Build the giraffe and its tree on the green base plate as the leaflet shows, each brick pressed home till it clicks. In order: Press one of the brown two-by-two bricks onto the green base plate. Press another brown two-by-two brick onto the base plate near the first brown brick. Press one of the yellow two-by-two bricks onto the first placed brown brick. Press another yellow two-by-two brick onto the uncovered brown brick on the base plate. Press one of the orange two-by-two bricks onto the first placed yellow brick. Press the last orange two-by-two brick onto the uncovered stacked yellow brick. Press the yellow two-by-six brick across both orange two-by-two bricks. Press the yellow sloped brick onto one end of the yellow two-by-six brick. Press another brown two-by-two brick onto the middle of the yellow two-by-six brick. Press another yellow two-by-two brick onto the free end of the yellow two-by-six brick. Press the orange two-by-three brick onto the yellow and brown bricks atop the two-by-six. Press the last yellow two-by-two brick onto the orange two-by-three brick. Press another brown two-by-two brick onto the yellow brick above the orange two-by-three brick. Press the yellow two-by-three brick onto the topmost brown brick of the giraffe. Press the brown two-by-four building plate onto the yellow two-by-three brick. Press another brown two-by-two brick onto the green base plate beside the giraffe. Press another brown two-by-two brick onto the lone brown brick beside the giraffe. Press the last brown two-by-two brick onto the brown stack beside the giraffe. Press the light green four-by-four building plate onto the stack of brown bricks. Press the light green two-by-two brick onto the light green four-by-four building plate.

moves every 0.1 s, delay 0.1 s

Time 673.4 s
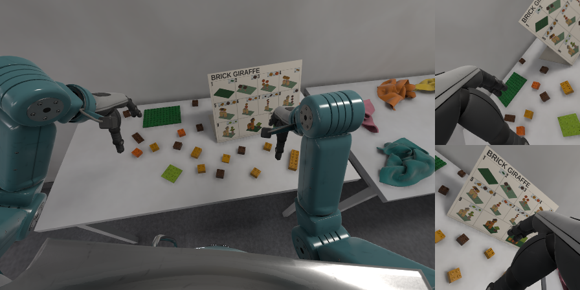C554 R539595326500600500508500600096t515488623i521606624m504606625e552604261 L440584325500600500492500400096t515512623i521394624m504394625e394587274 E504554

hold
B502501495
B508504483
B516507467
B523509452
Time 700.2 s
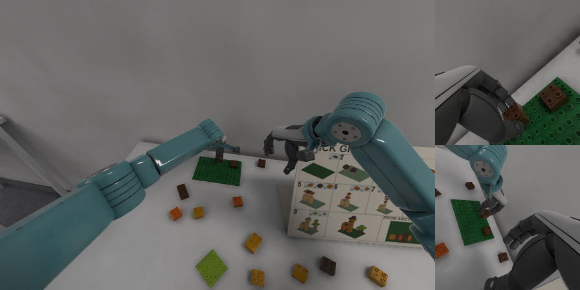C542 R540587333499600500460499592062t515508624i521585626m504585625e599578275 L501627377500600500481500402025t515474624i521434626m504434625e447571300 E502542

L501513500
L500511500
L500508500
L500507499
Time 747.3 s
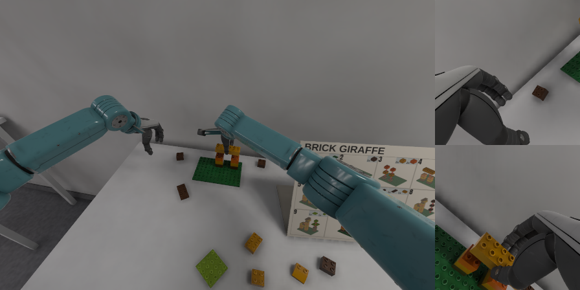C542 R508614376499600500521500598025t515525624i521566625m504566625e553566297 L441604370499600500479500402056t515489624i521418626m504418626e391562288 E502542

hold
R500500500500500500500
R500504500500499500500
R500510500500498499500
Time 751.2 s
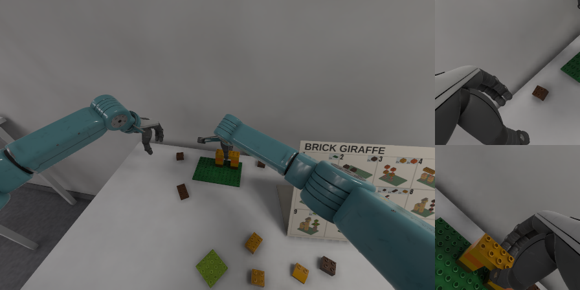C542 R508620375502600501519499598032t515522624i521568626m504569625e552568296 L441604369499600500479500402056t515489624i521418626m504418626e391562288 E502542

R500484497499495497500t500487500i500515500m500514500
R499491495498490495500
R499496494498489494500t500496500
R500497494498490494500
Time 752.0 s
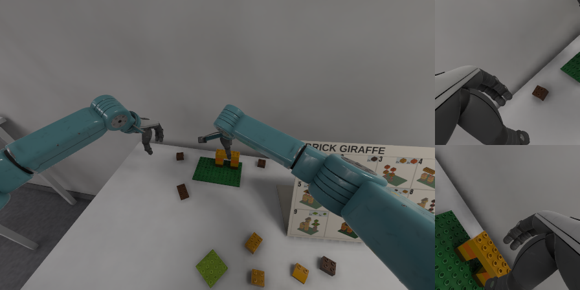C542 R508612372515599499497502600062t515508624i521585626m504585625e555565297 L441604369499600500479500402056t515489624i521418626m504418626e391562288 E502542

R501497493498489493500
R501498494498490494500
R501498495498490494500
R500498494498490494500
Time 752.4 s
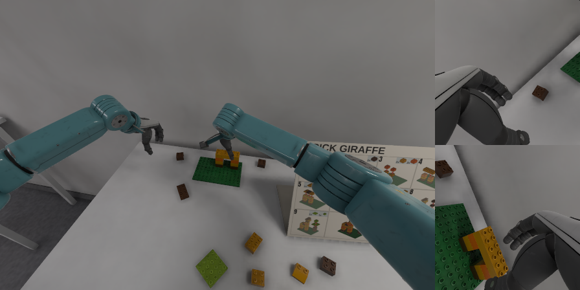C542 R509611369524597499483505598062t515508624i521585626m504585625e557564298 L441604369499600500479500402056t515489624i521418626m504418626e391562288 E502542

R501498493497489494500
R501498493497489493500
R502498493497489493500e504493502
R501498493498490494500
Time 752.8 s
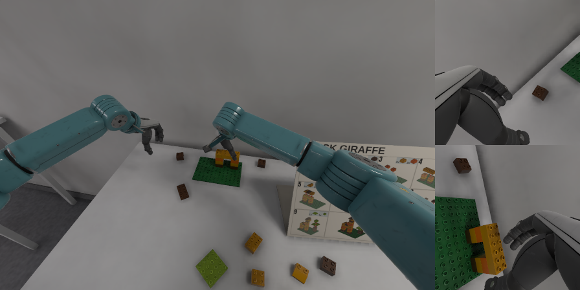C542 R510610366534594500467512594062t515508624i521585626m504585625e558563298 L441604369499600500479500402056t515489624i521418626m504418626e391562288 E502542

R502498494498490494500
R502498494498490494500
R502498493497489493500
R502499492497488493500
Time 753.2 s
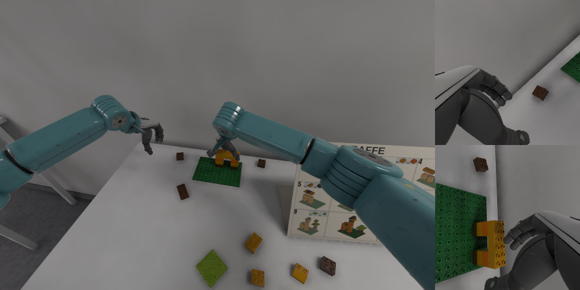C542 R511609364542591503454518587062t515508624i521585626m504585625e560561298 L441604370499600500479500402056t515489624i521418626m504418626e391562288 E502542

R503499492497487493500
R503499491497487493500
R503499492497489493500
R502500493497490493500
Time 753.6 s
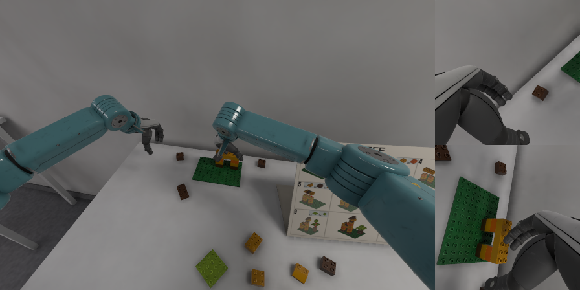C542 R512608360550586508442527577062t515508624i521585626m504585625e562560299 L441604369499600500479500402056t515489624i521418626m504418626e391562288 E502542

R503500494497490494500
R503499494498491495500
R502499496499495497500
R501500499499498499500
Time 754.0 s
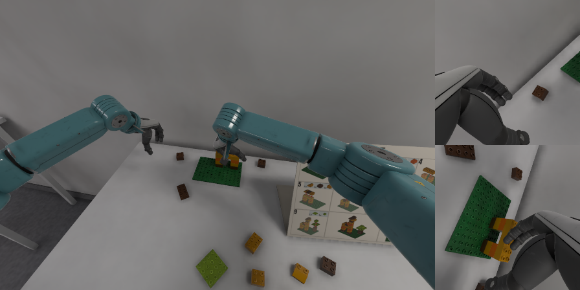C542 R513608358556582513434535566062t515508624i521585626m504585625e564559299 L441604369499600500479500402056t515489624i521418626m504418626e391562288 E502542

hold
R500500500500500500500
hold
hold
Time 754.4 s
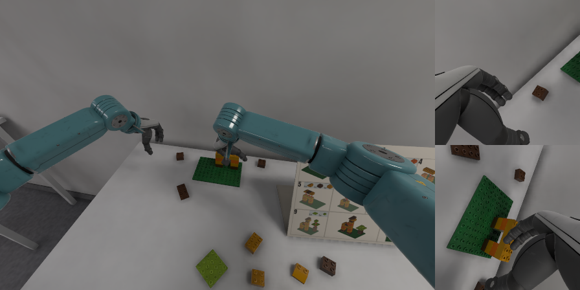C542 R514608357557581513433536565062t515508624i521585626m504585625e564559299 L441604369499600500479500402056t515489624i521418626m504418626e391562288 E502542

R501500497499495497500
R503500493497490494500
R504500492497488493500
R503500493497489494500
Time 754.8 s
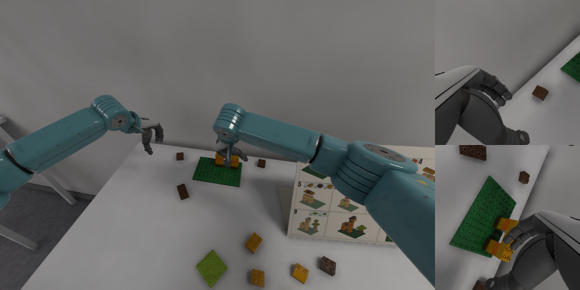C542 R514608356558580515431539561062t515508624i521585626m504585625e565559299 L441604369499600500479500402056t515489624i521418626m504418626e391562288 E502542

R503500493497490494500
R504501493497490494500
R504501493497489494500
R505501492496487493500
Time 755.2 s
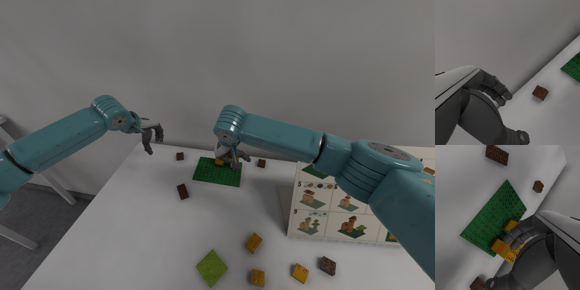C542 R516608353563574522426549546062t515508624i521585626m504585625e566558299 L441604370499600500479500402056t515489624i521418626m504418626e391562288 E502542

R505501491496487493500
R505501491496487493500
R505501492496488494500
R504501493496489494500e503494501
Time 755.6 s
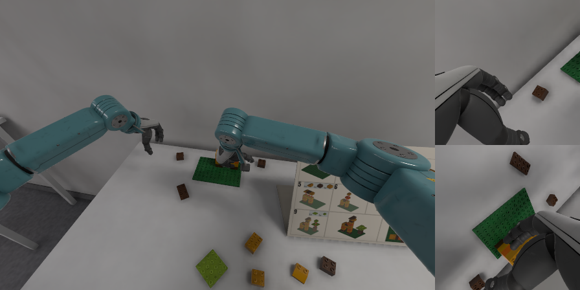C542 R518608350565569531424559529062t515508624i521585626m504585625e568557299 L441604370499600500479500402056t515489624i521418626m504418626e391562288 E502542

R504501493496490494500
R504501493496490495500
R505501492496489495500
R505502491496488494500
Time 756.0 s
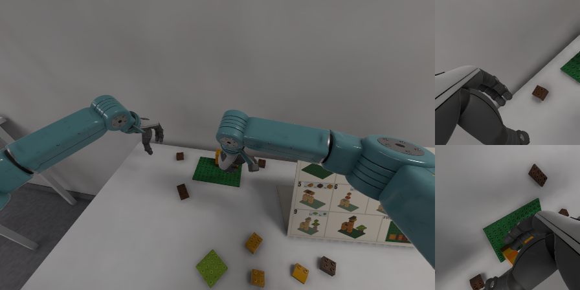C542 R520608347565566537426566513062t515508624i521585626m504585625e570555299 L441604369499600500479500402056t515489624i521418626m504418626e391562288 E502542

R506503490495487493500
R506503491495487493500
R505502491495488494500
R505502492496489495500
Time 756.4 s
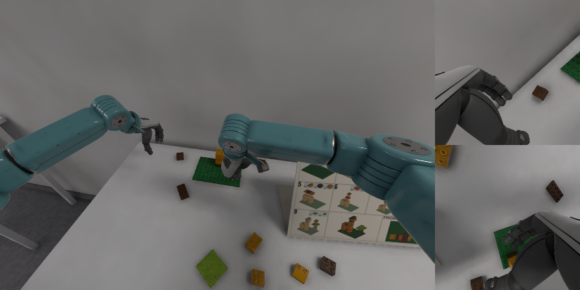C542 R522609344564563545432573495062t515508624i521585626m504585625e572555299 L441604369499600500479500402056t515489624i521418626m504418626e391562288 E502542

R505502492496490496500
R505502493496490496500
R505503492495488495500
R506503490494487494500
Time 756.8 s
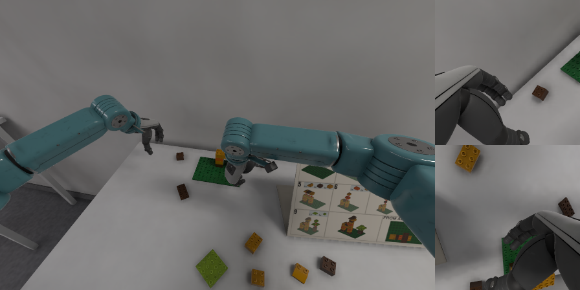C542 R524610340560562551438576480062t515508624i521585626m504585625e574554298 L441604369499600500479500402056t515489624i521418626m504418626e391562288 E502542

R507503489494487494500
R507503490494487494500
R506503491495488495500
R505503492495489496500
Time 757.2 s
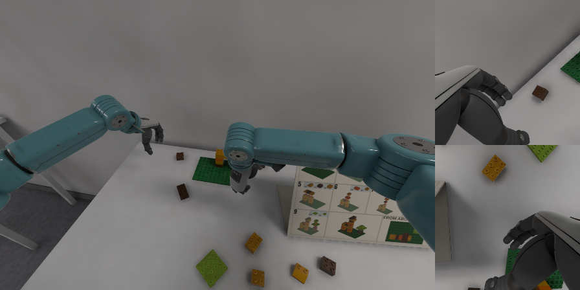C542 R526611336555561557451579463062t515508624i521585626m504585625e576554298 L441604370499600500479500402056t515489624i521418626m504418626e391562288 E502542

R505503492495490496500
R505503491495490496500
R506504490494489496500
R507504489493488495500
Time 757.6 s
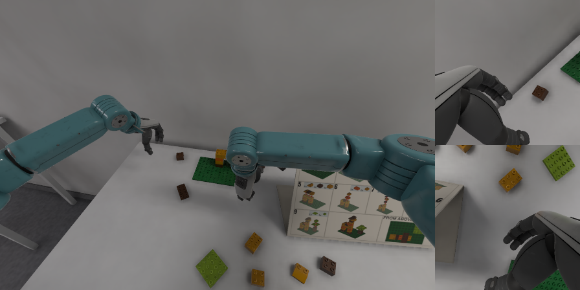C542 R528612333549563561462578450062t515508624i521585626m504585625e577554297 L441604369499600500479500402056t515489624i521418626m504418626e391562288 E502542

R507504489493487495500
R506504490494487496500
R504503493496492497500
hold
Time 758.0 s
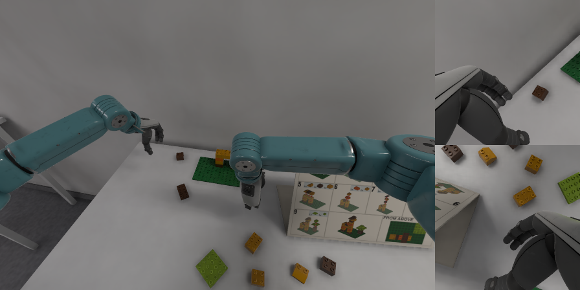C542 R530614329543565563476575439062t515508624i521585626m504585625e580553297 L441604369499600500479500402056t515489624i521418626m504418626e391562288 E502542

hold
R500500500
hold
R501501498499498500500
R503502494496494498500
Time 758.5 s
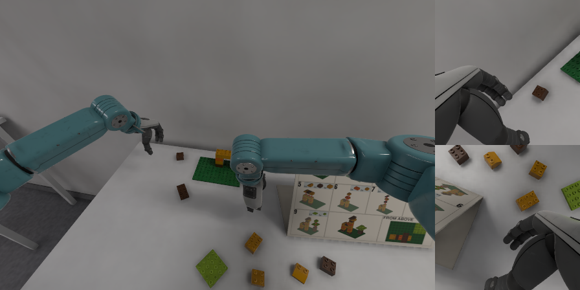C542 R531614328541566563480574436062t515508624i521585626m504585625e580554297 L441604369499600500479500402056t515489624i521418626m504418626e391562288 E502542

R505503491495491497500
R506503491494490497500
R507504490494489497500e505496499
R507504489493488497500
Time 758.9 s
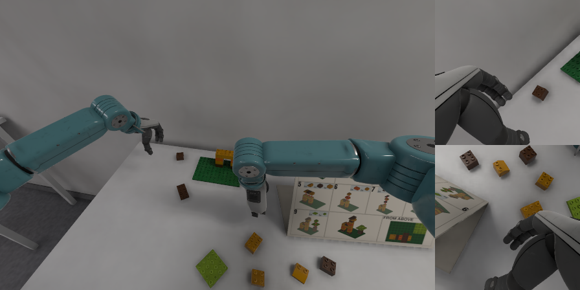C542 R532615325537568563488571430062t515508624i521585626m504585625e581554296 L441604369499600500479500402056t515489624i521418626m504418626e391562288 E502542

R507504487492488496500
R508504487491487496500
R508505487492488497500
R507504488493489498500
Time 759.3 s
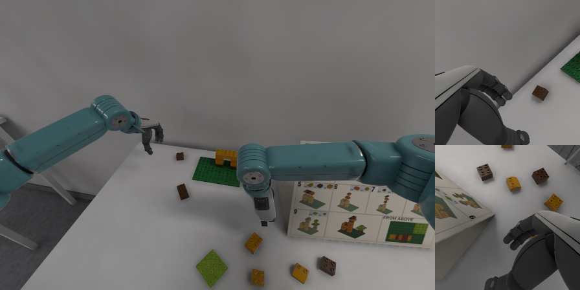C542 R535618319528574561507562422062t515508624i521585626m504585625e583553296 L441604370499600500479500402056t515489624i521418626m504418626e391562288 E502542

R506503489493490498500
R506503489493491498500
R506504488493490498500
R507504487492489497500
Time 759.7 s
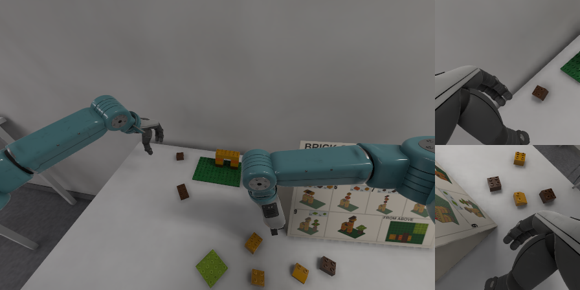C542 R538619314521580557521553418062t515508624i521585626m504585625e585553295 L441604370499600500479500402056t515489624i521418626m504418626e391562288 E502542

R508504486491488497500
R509504485490488498500
R509504485491489498500
R507503486492490498500
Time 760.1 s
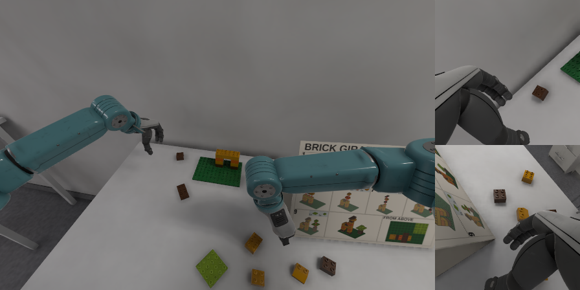C542 R541621308515586549537542417062t515508624i521585626m504585625e588553294 L441604370499600500479500402056t515489624i521418626m504418626e391562288 E502542

R506503487492490499500
R506503488492491499500
R507503487491491499500
R508503485490490499500
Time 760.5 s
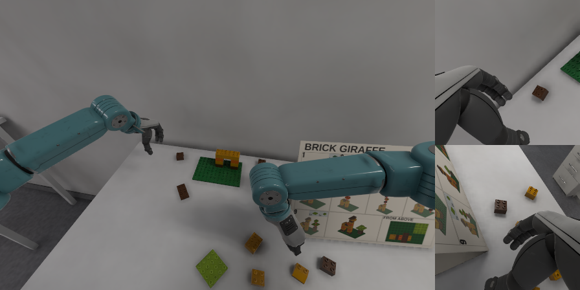C542 R543623302510591541550531419062t515508624i521585626m504585625e589554293 L441604370499600500479500402056t515489624i521418626m504418626e391562288 E502542

R508503484490489499500
R508502485491490499500
R507501487492491500500
R507501487492492500500e503495499
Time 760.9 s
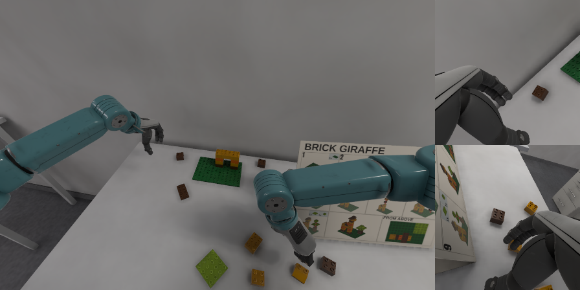C542 R546624295506596529562519424062t515508624i521585626m504585625e592554291 L441604370499600500479500402056t515489624i521418626m504418626e391562288 E502542

R507502486491491500500e500489502
R508501485490490500500e501490501
R509501483489490500500 L500500500
R509501482488490500500
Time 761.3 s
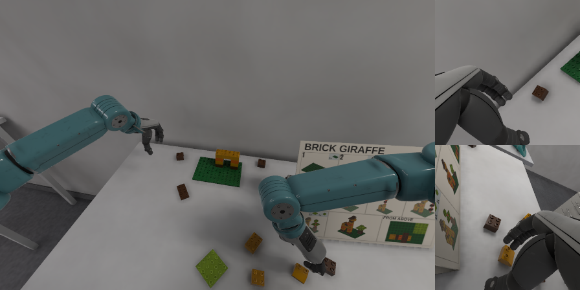C542 R549625290503598519570512430062t515508624i521585626m504585625e593551291 L441604370499600500479500402056t515489624i521418626m504418626e391562288 E502542

R508501483489491500500
R506500487492493501500
R504500491495495501500
hold
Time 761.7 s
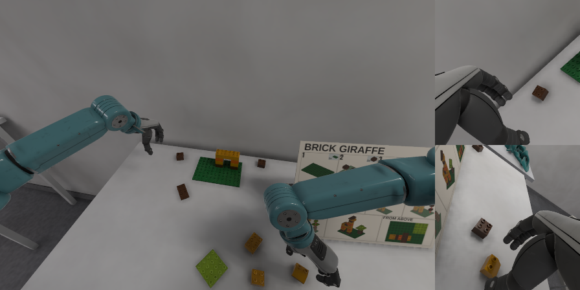C542 R552625282501600503579502439062t515508624i521585626m504585625e595552290 L441604370499600500479500402056t515489624i521418626m504418626e391562288 E502542

hold
hold
R500517500t500507500i500495500m500494500
R500533499t500513500i500489500m500489500
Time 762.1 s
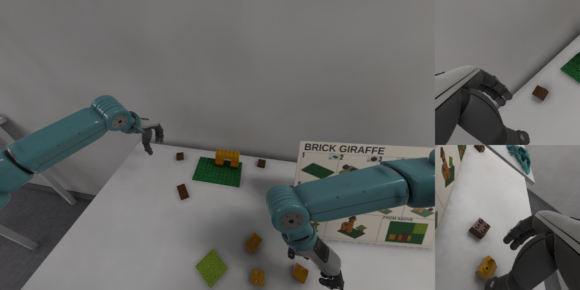C542 R553625280500600500581500442062t515508624i521585626m504585625e595552290 L441604370499600500479500402056t515489624i521418626m504418626e391562288 E502542

R501532499t500513500i500489500m500488500
R500521500500500500500t500511500i500488500m500488500
R500510500t500509500i500487500m500488500
Rt500509500i500488500m500489500
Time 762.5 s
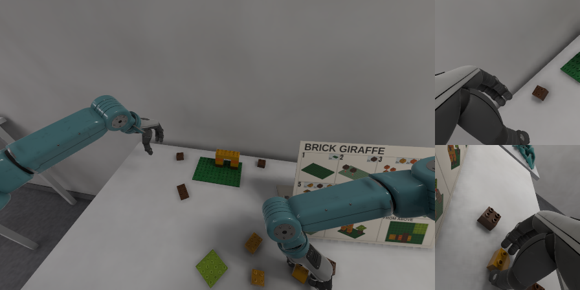C542 R553637280500600500581500442036t515522624i521573626m504572625e593559289 L441604370499600500479500402056t515489624i521418626m504418626e391562288 E502542

Rt501500500i500496500m501500500
Rt501511497i500493497m501497498
Rt502524492i499486494m501493496
Rt503534487i499480492m500489495
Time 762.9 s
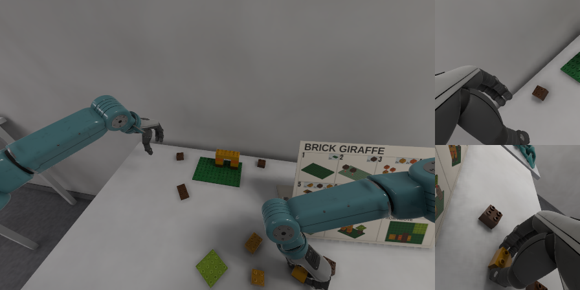C542 R553638280500600500581500442029t515523625i521566626m504567626e593559289 L441604370499600500479500402056t515489624i521418626m504418626e391562288 E502542

Rt503532488
Rt503532488i499478493m500488496
Ri499478492
hold
